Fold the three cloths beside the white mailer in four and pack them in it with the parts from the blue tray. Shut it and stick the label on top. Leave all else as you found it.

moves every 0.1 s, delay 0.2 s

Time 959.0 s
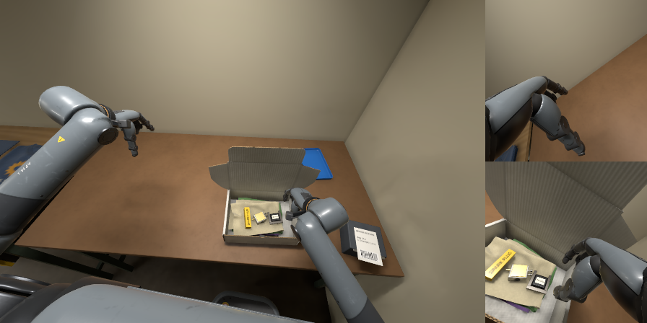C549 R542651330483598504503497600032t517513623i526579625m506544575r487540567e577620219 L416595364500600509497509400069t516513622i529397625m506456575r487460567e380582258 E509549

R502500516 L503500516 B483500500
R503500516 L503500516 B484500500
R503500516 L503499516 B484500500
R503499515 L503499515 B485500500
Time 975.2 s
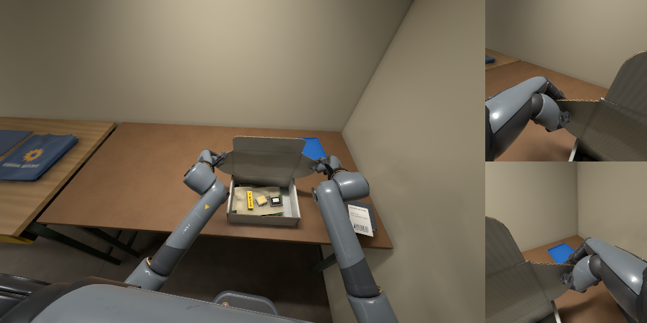C549 R567632361457573553573494568000t515540622i524551625m506545563r486543556e571622232 L476632368548573549567506426000t515459621i524448625m506455563r486457556e432623248 E509549

R491500499e501500497 L509501497501499499500
R492500499501502500500e497501499 L508500497500498499500
R492499499499503501500 L508500496499497500500
R492499498499503501500 L508500496499497500500e505500502
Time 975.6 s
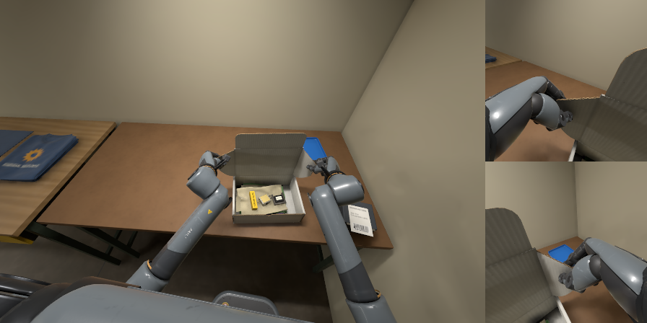C549 R565632361458572556575493566000t519538623i524553626m506545563r486543556e571623231 L478632367547572551569506428000t517460622i524448625m506455563r486457556e432623247 E509549

R493498498499502501500e500500501 L507500497499497499500e500499505
R493499498499502500500t503517494e506499501 L506500498499498499500e498499506
R494499499499501500500e507499502 L506500498499498500500e497499506
Re504499501
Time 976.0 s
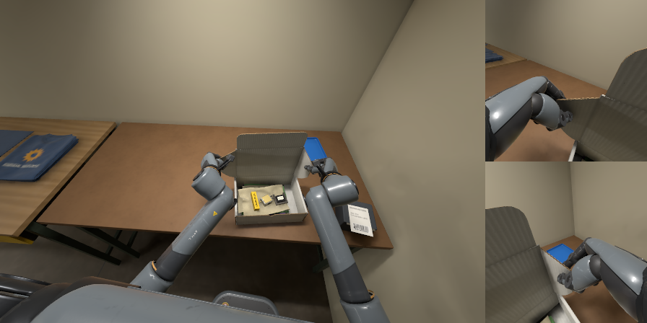C549 R563632360461573557579494561000t520537623i524553626m506545563r486543556e570623231 L480631366545572553573505432000t517460622i524448625m506455563r486457556e433623249 E509549

hold
hold
hold
Rt501519493
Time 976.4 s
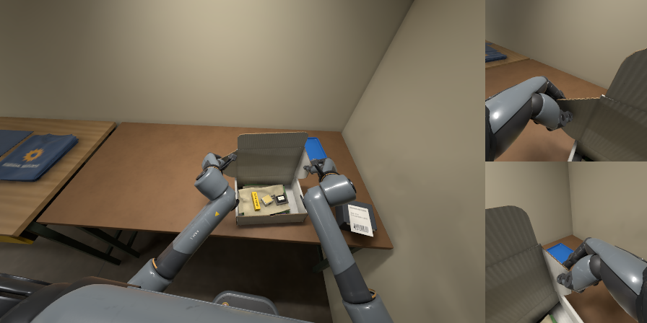C549 R563632360462573557580495560000t520536624i524553625m506545563r486543556e571622231 L480632366544573553574504433000t517460622i524448625m506455563r486457556e433623250 E509549

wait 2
R495499500 L504500499500500499500i498520490
R494499499499497501500 L505500498499499499500
R493499499498496501500 L507500497499498500500e502500504
R492498499498495500500 L509500496499498500500e500500506
R491498499498494501500 L510500496498498500500e500500508
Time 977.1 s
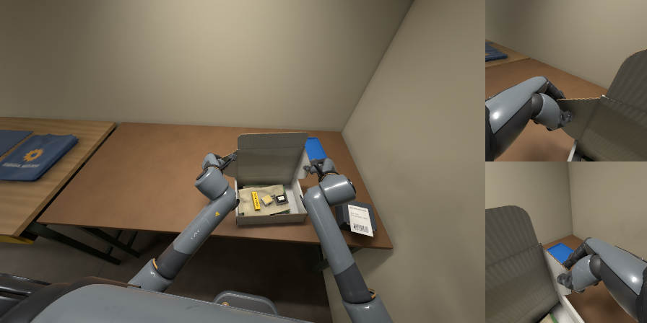C549 R563632360461574555579496561000t520536624i524553626m506545563r486543556e571622231 L481632365542573553576503435000t517460622i524448625m506455563r486457556e433623250 E509549

R490499499498494501500t500518493 L510500497498498499500e501499509
R490499498498497501500 L511500498499499499500
R489500498499501501500 L512500498500500500500
R488500498500503501500t498517494 L512500499500500500500t505492497i498521489
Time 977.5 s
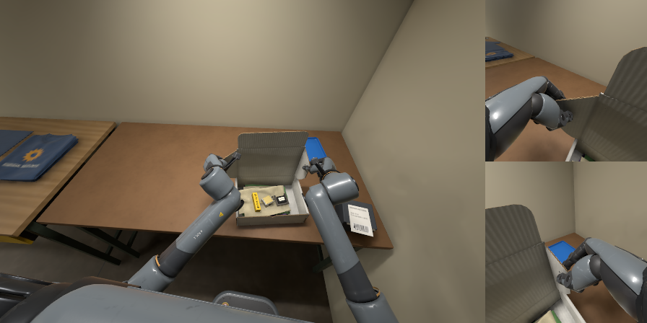C549 R562631359460575552577497564000t521537623i524555626m506545563r486543556e572622232 L482632364540575553579502438000t518460622i524447625m506455563r486457556e433623252 E509549

R489501498500503501500 L510501500
R492501498500502501500e498500499 L508501500t503488495
R494501499500501501500e504499500 L507500499t502485495
R495501499500500501500e504499500
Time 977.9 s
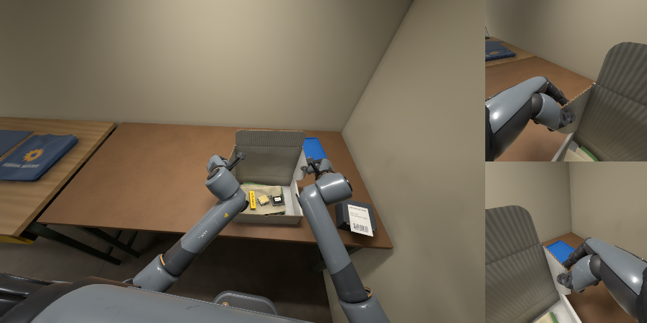C549 R560631358463575555582498558000t520537623i524554626m506545563r486543556e569623232 L485632364539575554579502439000t521465624i524449624m506455563r486457556e435623253 E509549

R496501500e502500500
Rt498517494e502500500 L504500500500501499500
Lt501484494
hold
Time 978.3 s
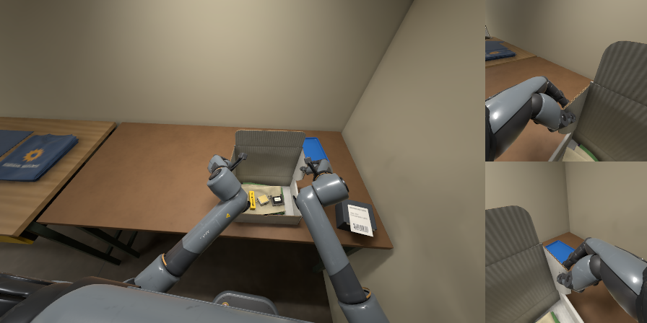C549 R559631358464575556583498556000t520537623i524554626m506545563r486543556e569623232 L486632364539575554580502439000t521465624i524449624m506455563r486457556e436623253 E509549

hold
R495501500t497515495i498478491 Lt500486496i499517492
R494501500t496513495i498480491 L505500499t499488496i499516492
R492502499t496512496i498481492 L507500498499502500500t499489497i499514493e497499504
R491502498499498501500 L508501497i499514494e495498507
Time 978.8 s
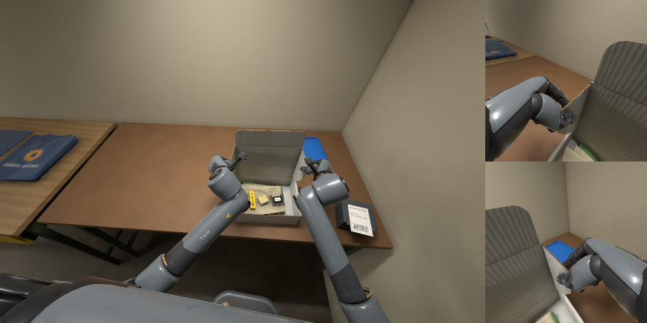C549 R559631358464575556583498556000t520537624i524554626m506545563r486543556e569623232 L486632364539574554580502440000t520465624i524449624m506455563r486457556e436623253 E509549

R490502498t497513496i499484494 L508500497t499490497i499514494e494498508
R489502499499497501500 L509500498499502500500t498491497i499514494e495498508
R488502499t496513496 L510500498i499514494e498499506
R489503499t496512496 L510501497t498492498
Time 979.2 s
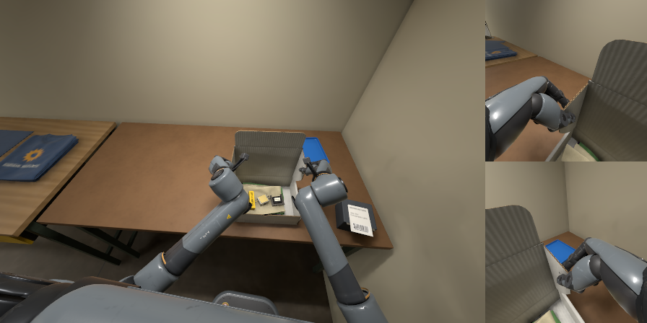C549 R558631357465575556583498556000t519535624i524554626m506545563r486543556e569623231 L487632363538575554580502440000t520465624i524447625m506455563r486457556e434622256 E509549

R489503499499496501500 L510501497499503499500t497492498i499514494
Ri499483493 L509501498
R490502501t495511496
hold
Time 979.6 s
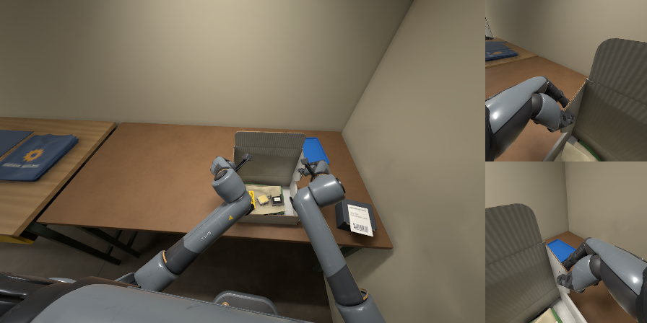C549 R557632356465576555583498556000t519535624i524556626m506545563r486543556e568623232 L488632362537576554581502441000t520465624i524444626m506455563r486457556e434623256 E509549

hold
hold
R491503500 L507501498
R491504498501496502500 L507502497500504499500t497493498i499516494
R490506496 L508504495
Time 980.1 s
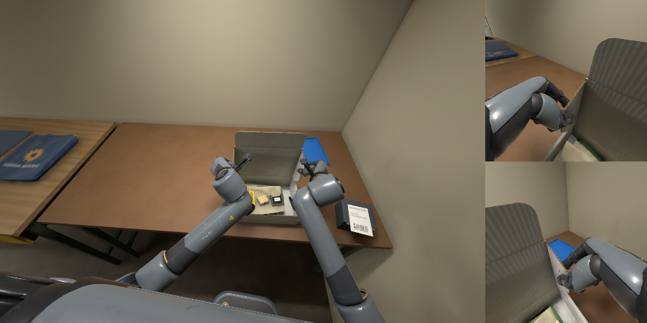C549 R557632356465576555583498556000t519536624i524557627m506545563r486543556e568623231 L488632362537576553581502441000t520465624i524444626m506455563r486457556e434623256 E509549

R489507494501496502500 L508505493501505498500
R491508495501496501500 L508506492501505498500
R492509495501495501500t496510497i498479493 L507506493501504498500
R492509495501496502500 L507507493501504499500
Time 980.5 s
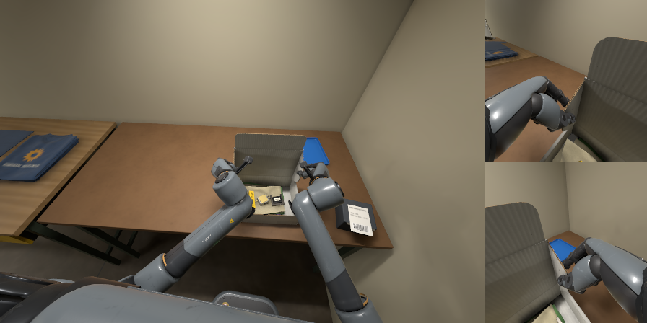C549 R556633354464574556583498556001t517535624i525559627m506545563r486543556e567623228 L489633360539575554580503440001t519466624i524442626m506455563r486457556e433623253 E509549

R492510494501496502500 L507508493501504499500
R492510495501496501500 L507508493501504499500
R493511495501496500500t498513497 L507508493501504499500
R493511495501497501500 L507509494
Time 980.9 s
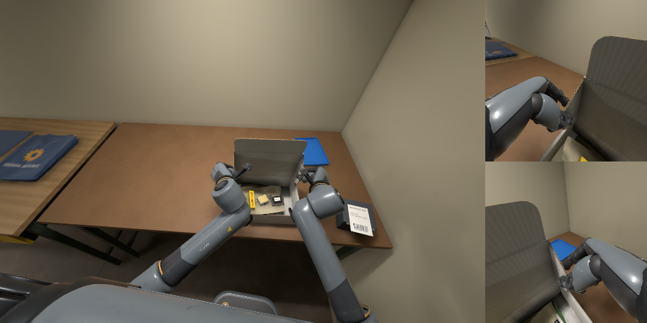C549 R555634351463572559582496557003t517533624i524558627m506545563r486543556e567623223 L489634357539573556579504439002t518466624i525441627m506455563r486457556e431623250 E509549

R493511495500497501500 L506509494500503499500
R493511497500496501500 L506509495500503499500
R494510498t500515496 L506508497
L506506499499504499500
